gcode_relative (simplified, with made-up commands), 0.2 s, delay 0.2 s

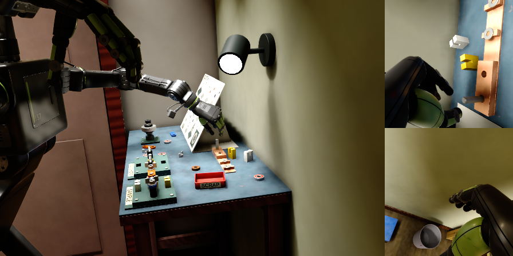R 441 -488 417, -1 0 -100, 100 0 -1, 96, tips 15 -12 123, 21 106 124, 4 106 125, -13 107 122, -28 104 102. L 595 324 88, 25 42 -87, -86 52 0, 11, tips 15 -28 125, 15 -66 126, 6 -43 74, -10 -40 66, -21 -39 60. Base. Camera 613 -960 459, -8 96 -26, 99 6 -8

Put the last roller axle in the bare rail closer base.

T2 G91 G1 X0.8 Y0.7 Z-12.3
